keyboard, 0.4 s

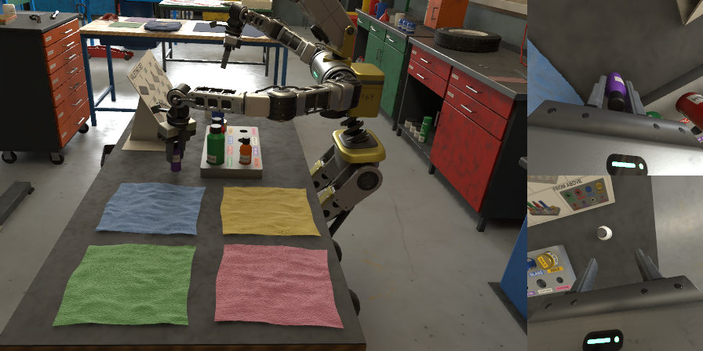R -139 430 1823, -26 97 -1, -6 0 100, 66. L -245 595 1257, -13 98 12, 67 0 74, 31. Base. Camera 1474, 3 46 89, 100 -6 0

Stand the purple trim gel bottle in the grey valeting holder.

L> r50 x5
